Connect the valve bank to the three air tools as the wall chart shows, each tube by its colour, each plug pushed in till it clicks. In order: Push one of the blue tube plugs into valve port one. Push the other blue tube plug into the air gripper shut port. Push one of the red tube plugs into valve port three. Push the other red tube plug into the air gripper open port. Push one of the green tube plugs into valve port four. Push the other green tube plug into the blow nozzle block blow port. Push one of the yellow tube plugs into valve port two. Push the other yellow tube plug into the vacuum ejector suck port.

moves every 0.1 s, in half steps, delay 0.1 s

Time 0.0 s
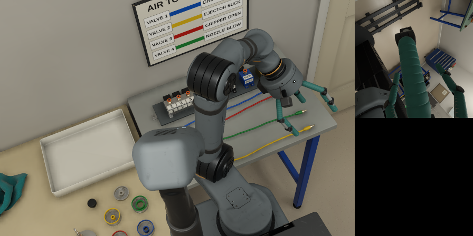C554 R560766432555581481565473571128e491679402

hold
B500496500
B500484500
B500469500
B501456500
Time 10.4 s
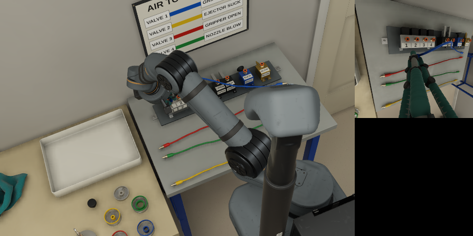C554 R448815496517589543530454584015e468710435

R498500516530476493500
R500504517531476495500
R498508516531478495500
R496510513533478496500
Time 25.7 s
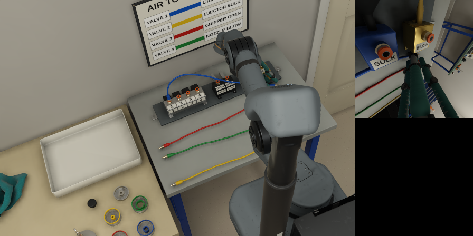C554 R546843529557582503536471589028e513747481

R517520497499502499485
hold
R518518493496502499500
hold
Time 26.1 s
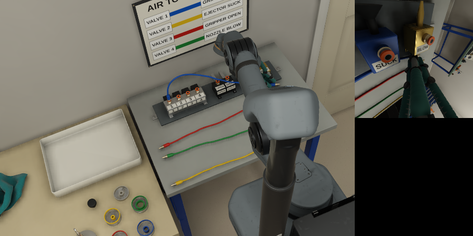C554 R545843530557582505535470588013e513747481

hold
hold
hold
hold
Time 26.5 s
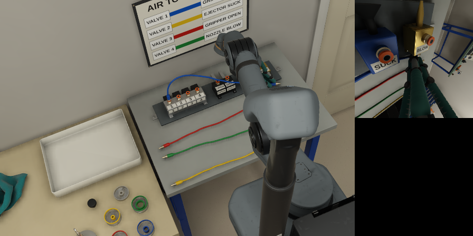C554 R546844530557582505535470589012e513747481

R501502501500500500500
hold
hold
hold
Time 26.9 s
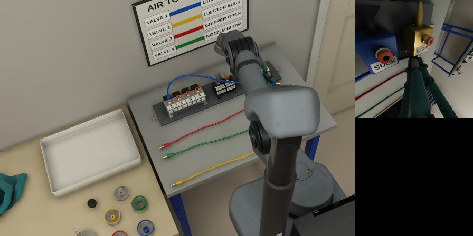C554 R546844531556583506535470588012e513747481

hold
R500500500500500500500
hold
hold
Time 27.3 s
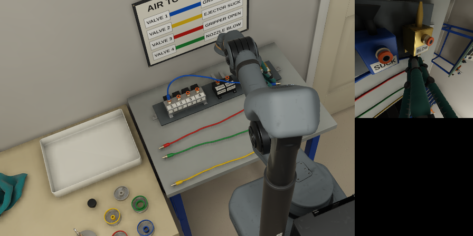C554 R546844531556582506535470589012e513747481

hold
R500500500500500500516
hold
hold
hold
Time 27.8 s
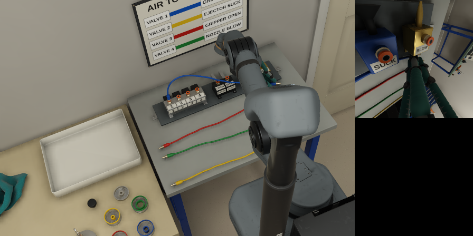C554 R546843531556582506535470588019e513747481

hold
hold
R496498501496502499500
R489482494494502497500
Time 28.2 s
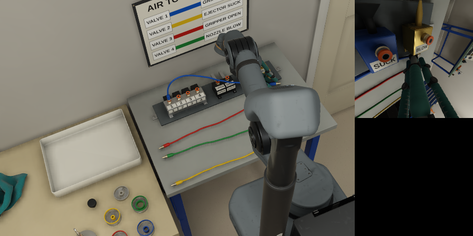C554 R546843530556582505536470588027e513747481

R480470491
R475462491
R480468494
R489484500
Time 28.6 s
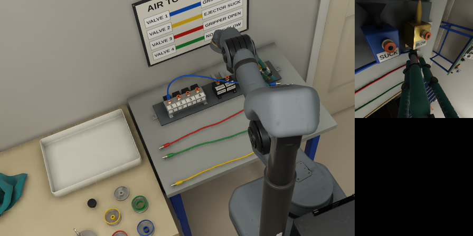C554 R541837529557582504536471589028e510742479

R497498500
hold
hold
R516514504500498500500
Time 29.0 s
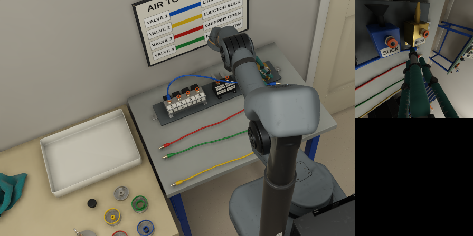C554 R541836529557582503536471589028e510742479

R528528509500496500500
R532532507500496500500
R524528507500496500500
R517522503
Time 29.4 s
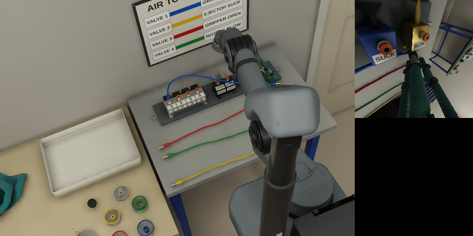C554 R546841530557582504534472590028e514746481

R511516503500498500495
R510514501
R513516501500500500485
R513516499
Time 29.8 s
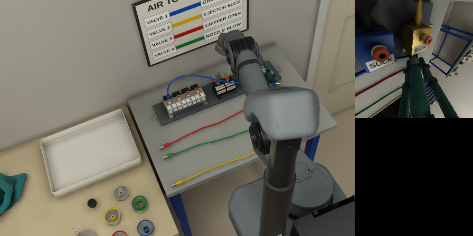C554 R547843531557582506532471590021e514746481

R514514494
R514512492496504499497
R513512493496504499494
hold
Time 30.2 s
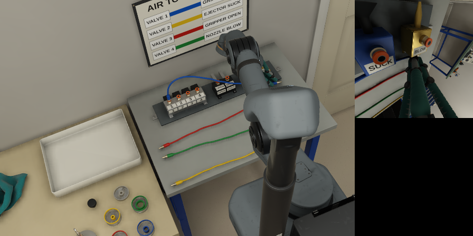C554 R548844531557582507532470590010e514747481

R509508494497502500506
R506506494
hold
hold
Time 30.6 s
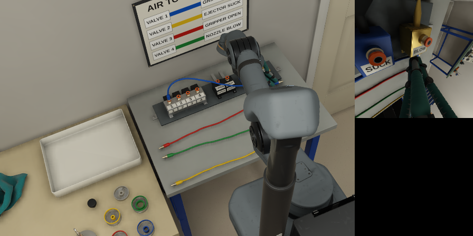C554 R548844531557582506533471590010e515747481

hold
hold
R501500501500500500500
hold
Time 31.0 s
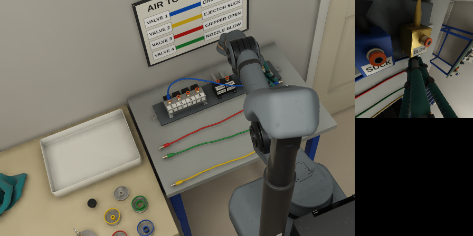C554 R548844531557582506533471590011e515747481

hold
hold
R500500500
hold
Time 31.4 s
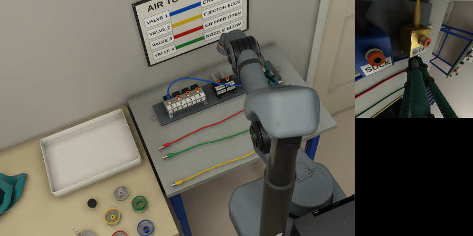C554 R548844531557582506533471590012e515747481

hold
hold
R500500500500500500516
hold
hold
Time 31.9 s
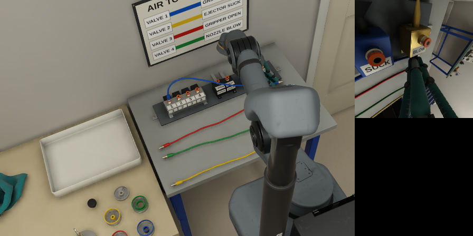C554 R548843531557582506533471590015e515747481

hold
hold
R492492497499500499500
R480474494
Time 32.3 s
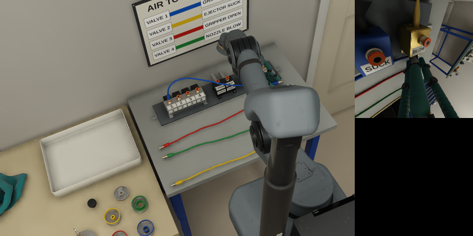C554 R548843531557582506533471590026e515747481

R472462494
R470460496
R480472497
R493490499
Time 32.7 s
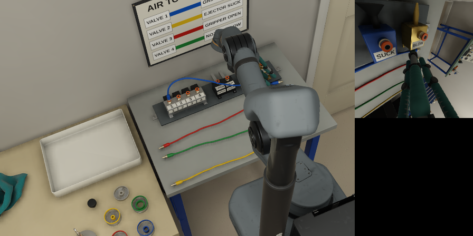C554 R543836530557582506533471590028e511741480

hold
hold
R503502500
R518514504499492501500
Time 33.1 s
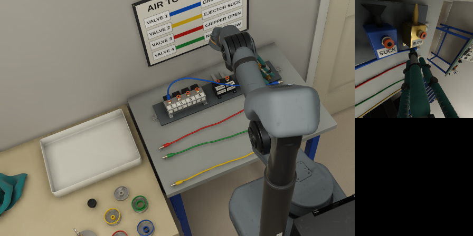C554 R542835530557582505533471590028e511740480

R534528509499484501500
R535534507500486500500
R527530504500490500500
R518524504500492500500
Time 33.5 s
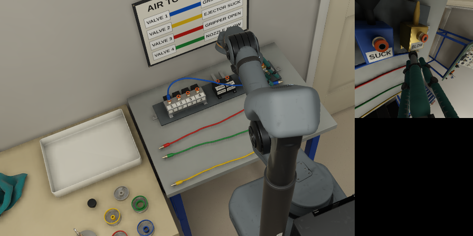C554 R548840531556582509525472593028e514741480

R514518503500496500495
R516520502
R517518503500502500485
R518516499
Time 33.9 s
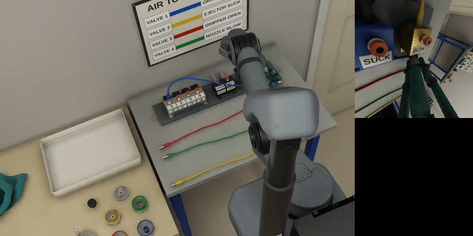C554 R549843532556582513521471593022e515743481

hold
hold
hold
hold
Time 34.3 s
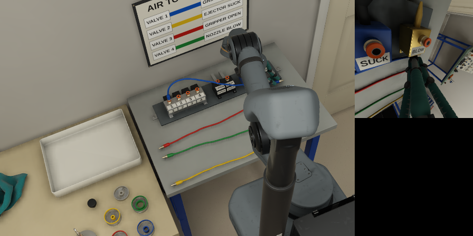C554 R550844533555582513521471593012e516742481

hold
R501502501500500500500
hold
hold
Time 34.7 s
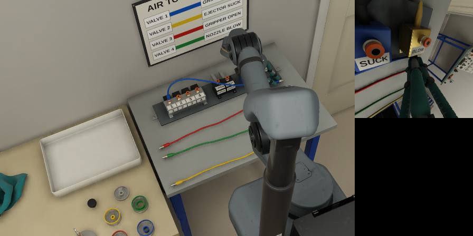C554 R550844533555582514522470593012e516742481

hold
R500500500500500500500
hold
hold
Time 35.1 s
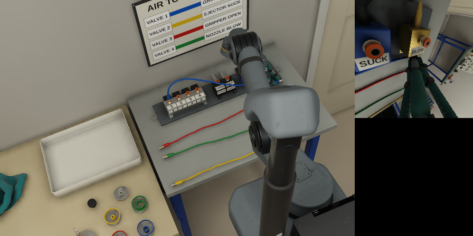C554 R550844533555583514521470593012e516742481

hold
R499500501500500500516
hold
R500500500
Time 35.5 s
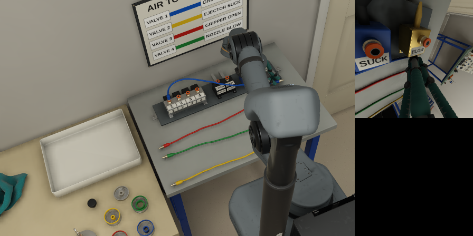C554 R550843533555583514521470593012e516742481

hold
hold
R494492497497502497500
R486476491494504497500
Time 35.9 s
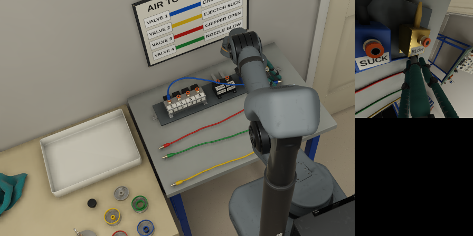C554 R550843533555583514521470593027e516742481

R479466490
R476462493
R482472493
hold
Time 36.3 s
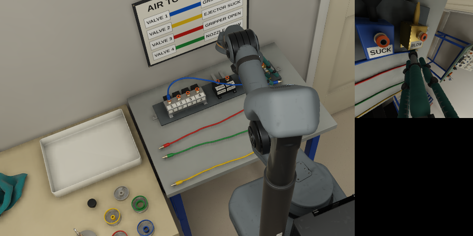C554 R546837531556582511522472593028e513737479

R500500500
hold
R500500500500500500494
R506510503
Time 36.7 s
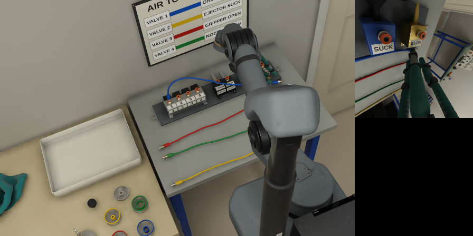C554 R545835531556582511523472593028e512736479

R517526506501498499500
R524534507
R521532507503498500500
R516524504
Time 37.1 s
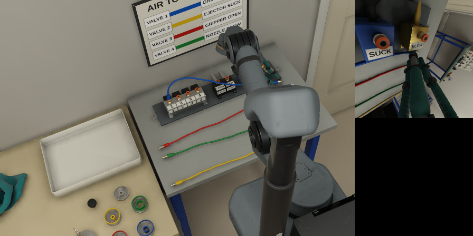C554 R548840532556582512522472593022e514740480

R513518501
R510516501
R513514501499500501490
R514516500
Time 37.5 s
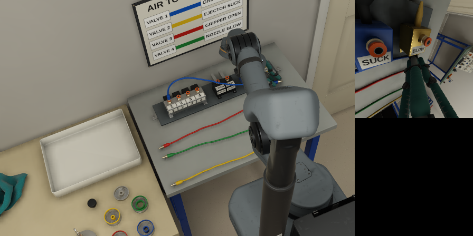C554 R549843533556582514520470593021e516742481

hold
hold
hold
hold
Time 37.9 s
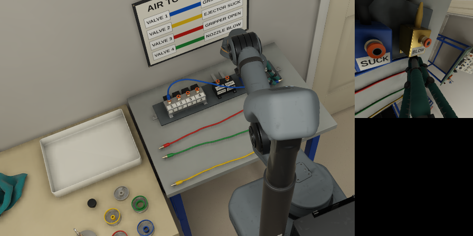C554 R550844533555582514520470593011e516742481

hold
hold
R500502503500500500500
hold
hold
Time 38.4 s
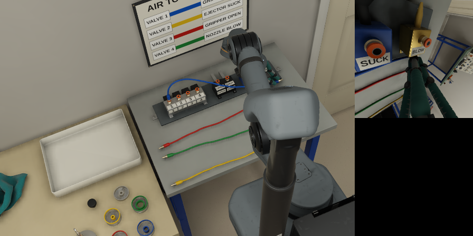C554 R550844533555582514521470593012e516742481

hold
R500500500
hold
hold
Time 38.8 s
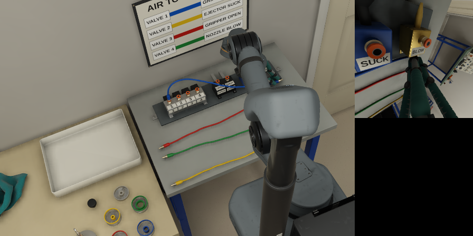C554 R550844533555582514520470593012e516742481

hold
R499502501500500500516
hold
hold
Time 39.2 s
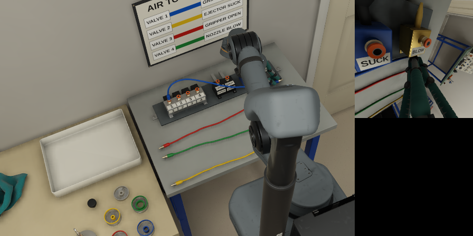C554 R550844533555582514520470593012e516742481

hold
R500502500
R494490497499502499500
R486474491497502497500
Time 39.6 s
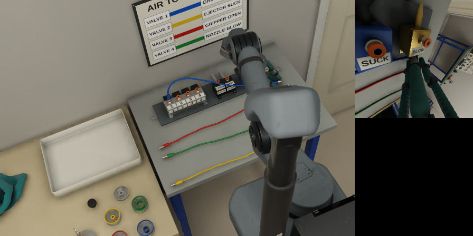C554 R549843533555582514520470593026e516742481

R477462491
R475462491
R483474494
R493490499
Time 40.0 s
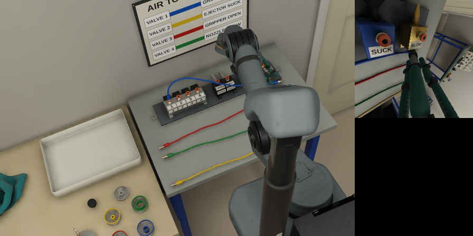C554 R545836531556582513521471593028e513736479

hold
hold
hold
hold
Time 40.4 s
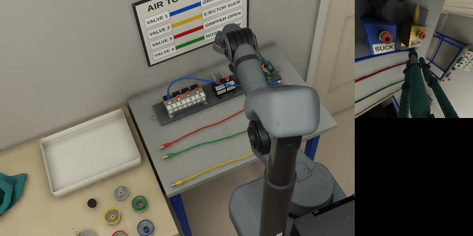C554 R544835531556582513521471593028e512735479

R514516503500498500494
R528530506
R530530507499498501500
R518524507
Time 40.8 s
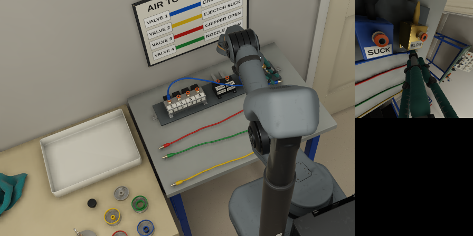C554 R548839532556582513520471594022e514738480

R511518503
R507512501
R506506500
R504502496
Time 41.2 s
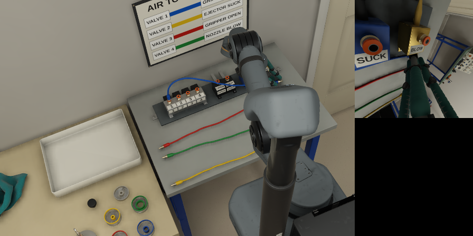C554 R551843532556582513519472594022e516741481

R504500493
R504500490
R504502490
R503502489
